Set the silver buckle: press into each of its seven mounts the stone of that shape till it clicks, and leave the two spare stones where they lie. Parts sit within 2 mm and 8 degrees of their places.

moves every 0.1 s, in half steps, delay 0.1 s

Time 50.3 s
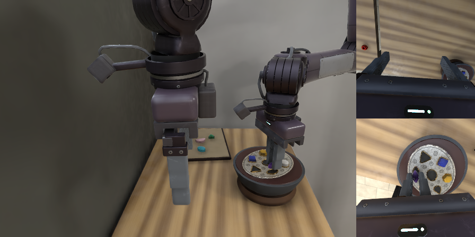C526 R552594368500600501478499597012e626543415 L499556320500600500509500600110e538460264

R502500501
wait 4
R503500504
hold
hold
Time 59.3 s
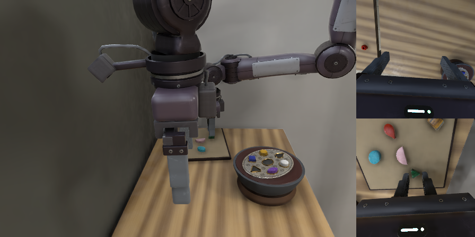C526 R525611444500600500500500600027e609544419 L499556320500600500509500600110e538460263

R500514500
R502510501
R503506499
hold
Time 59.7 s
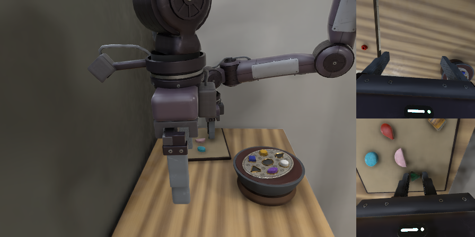C526 R525614444500600500500500600027e609544421 L499556320500600500509500600110e538460263

hold
R502498501500500500473
hold
hold
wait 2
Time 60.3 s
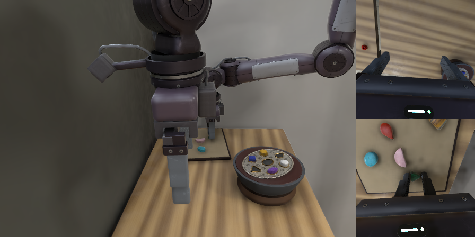C526 R525614444500600500500500600019e609544421 L499556320500600500509500600110e538460263

hold
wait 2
R501484498
R503466495
R508450477
